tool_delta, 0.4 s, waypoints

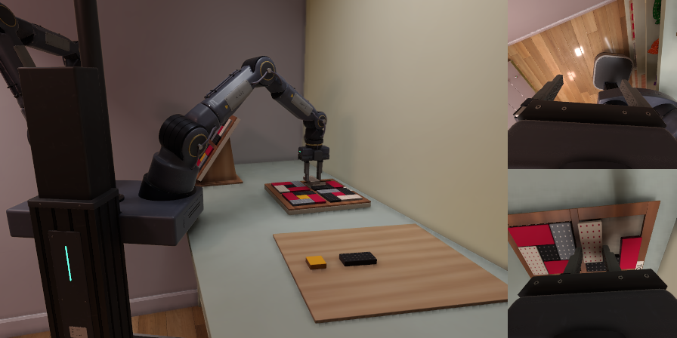R 228 378 1349, 0 100 1, 97 0 25, 38. L -646 123 1354, 0 100 0, 99 0 -13, 110. Base. Camera 436, 0 25 97, 100 1 0

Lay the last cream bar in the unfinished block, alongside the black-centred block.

R500500510500500500494 L500500500500500500500
